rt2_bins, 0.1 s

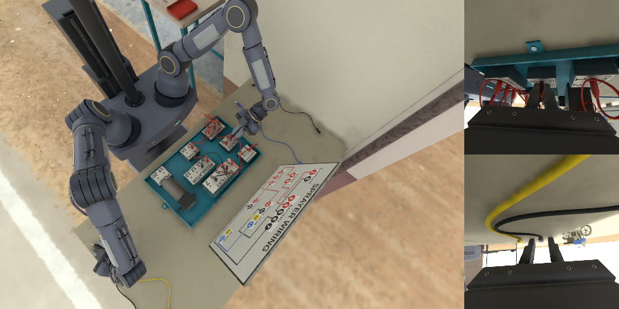R 368 -494 16, -78 -31 -54, 37 -93 0, 26. L 424 176 58, -18 -68 -71, 97 -26 0, 10. Base. Camera 689 -186 946, -22 31 -93, 73 68 5

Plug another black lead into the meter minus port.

0 128 128 128 128 128 128 255 128 128 128 128 128 128 255 128 128 128
